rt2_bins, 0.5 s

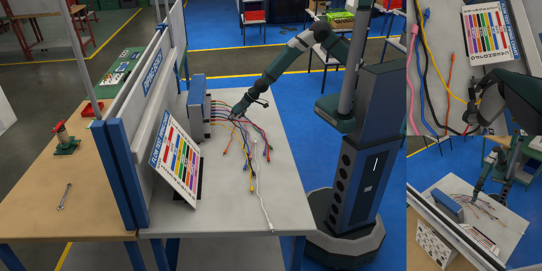R 245 600 115, 41 9 -91, -22 97 0, 15, tips 17 26 106, 17 68 108, 6 43 74. Base. Camera -1072 1102 964, 81 -19 -55, -29 -95 -9

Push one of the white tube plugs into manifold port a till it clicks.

0 129 128 129 128 128 128 215 128 128 128 128 128 128 128 128 128 8 141 83
